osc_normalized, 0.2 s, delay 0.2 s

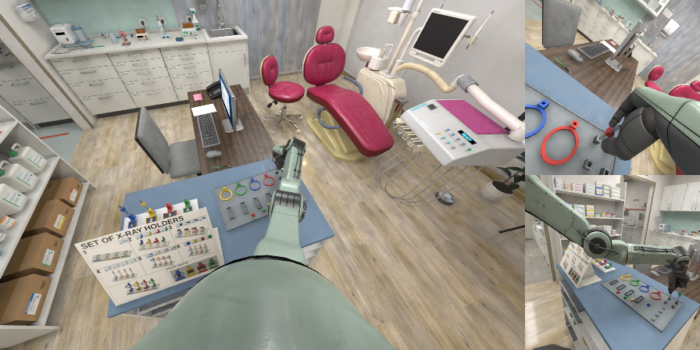R 837 -64 85, 0 0 -100, 93 36 0, 13, tips 20 33 149, 20 79 150, 8 52 89, -13 48 79. Base. Camera 107 2 871, 64 2 -77, 3 -100 0

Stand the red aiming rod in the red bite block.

[0.000, 0.000, 0.000, 0.000, 0.000, 0.000, 1.00, 0.001, 0.022, 0.000, 0.003, -0.022, 0.001, 0.000, 0.000, 0.000, 0.000, 0.000, 0.000, 0.000, 0.000, 0.000]
